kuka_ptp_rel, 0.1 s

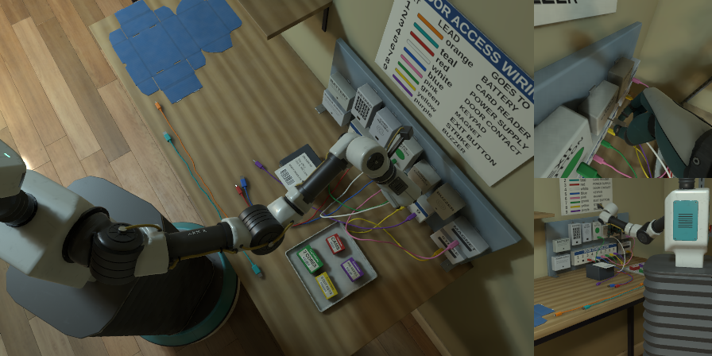R joints 46 38 59 -12 -87 97, 512 -675 192, 37 -16 -91, -40 -92 0, 1, tips 16 35 124, 16 57 125, 7 45 63, -10 43 56, -22 42 51. Torso joints 387. Base. Camera 44 -552 1216, 30 21 -93, 47 -88 -5

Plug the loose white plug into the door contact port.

PTP_REL {A1 1.26, A2 -0.42, A3 -1.75, A4 -0.69, A5 0.33, A6 0.27}
GRIP(0.0)
